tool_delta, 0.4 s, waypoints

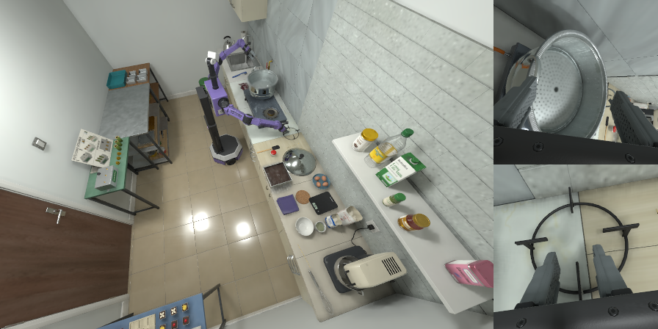R 415 1469 1288, 69 68 23, 31 0 -95, 43. L 43 1100 2159, 73 58 -37, 23 -71 -67, 94. Base. Camera 1553, -3 87 50, 100 4 0

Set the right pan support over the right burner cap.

R465496529497500503492 L500500500 B500500500
